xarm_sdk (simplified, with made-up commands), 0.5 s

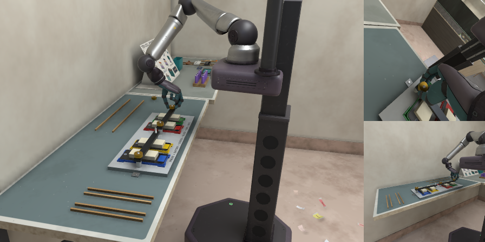R 368 -16 66, 0 0 -100, -87 -50 0, 20, tips 15 29 124, 23 63 125, 6 64 125, -10 43 56, -22 41 51. Base. Camera -136 1280 573, 30 -87 -39, -94 -33 1
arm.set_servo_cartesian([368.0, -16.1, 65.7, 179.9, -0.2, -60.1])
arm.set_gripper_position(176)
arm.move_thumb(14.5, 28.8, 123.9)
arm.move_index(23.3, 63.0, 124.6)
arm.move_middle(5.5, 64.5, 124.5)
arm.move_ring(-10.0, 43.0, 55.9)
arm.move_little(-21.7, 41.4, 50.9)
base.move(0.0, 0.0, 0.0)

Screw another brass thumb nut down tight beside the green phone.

arm.set_servo_cartesian([366.6, -16.6, 66.1, 179.8, -0.3, -86.5])
arm.set_gripper_position(43)
arm.move_thumb(18.5, 61.5, 110.0)
arm.move_index(21.2, 49.1, 119.6)
arm.move_middle(5.2, 49.5, 117.7)
arm.move_ring(-10.2, 43.3, 55.7)
arm.move_little(-21.0, 40.5, 51.7)
